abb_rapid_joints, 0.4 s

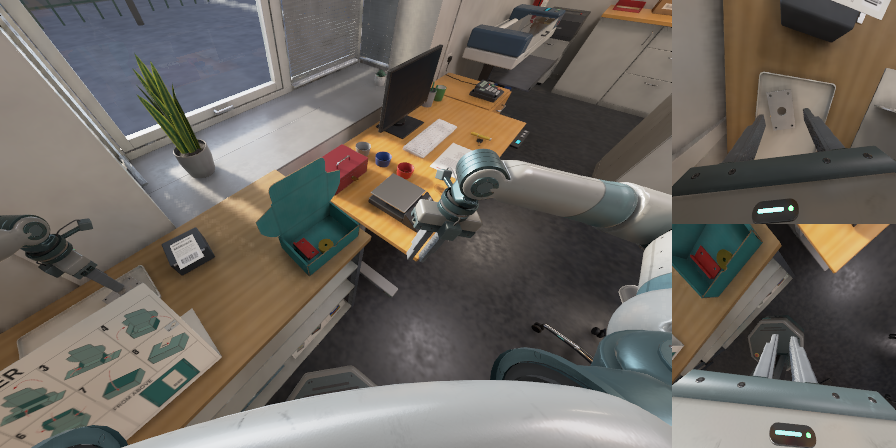R joints 57 64 -64 137 83 -88 82, 404 -263 226, -3 18 -98, -22 -96 -17, 22. L joints 61 72 -84 79 86 -67 -27, 530 627 82, 0 -1 -100, -57 -82 1, 71. Torso joints 837. Base. Head -9 52. Camera 129 -10 755, 61 -9 -79, -15 -99 0
T_ROB_R: MoveAbsJ [57.0,64.2,-64.2,136.8,82.6,-87.6,81.5], vmax, fine, tool0;
T_ROB_R: g_MoveTo 21.6;
T_ROB_L: MoveAbsJ [61.4,71.7,-84.3,78.9,85.5,-67.2,-27.2], vmax, fine, tool0;
T_ROB_L: g_MoveTo 71.1;
Set_torso [836.6];
Set_base [0.0,0.0,0.0];
Set_head [-8.6,52.0];

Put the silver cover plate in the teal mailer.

T_ROB_L: MoveAbsJ [60.5,71.5,-84.3,77.1,85.6,-65.8,-29.5], vmax, fine, tool0;
Set_base [0.1,0.0,0.0];
